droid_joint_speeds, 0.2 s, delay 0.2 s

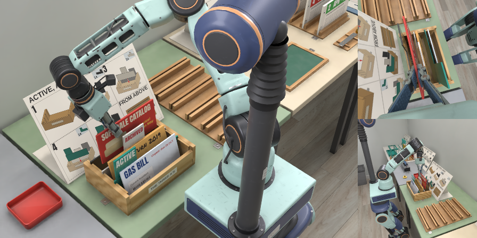R joints -162 -50 -112 105 -55 87 -22, 418 129 180, -10 -38 -92, -99 -2 11, 5. Torso joints 384. Base. Camera -480 765 1237, 52 -52 -68, -71 -70 0

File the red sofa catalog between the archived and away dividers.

[-0.02, -0.05, -0.04, 0.01, -0.04, -0.04, 0.02, 1.00, 0.000, 0.000, 0.000, 0.00]
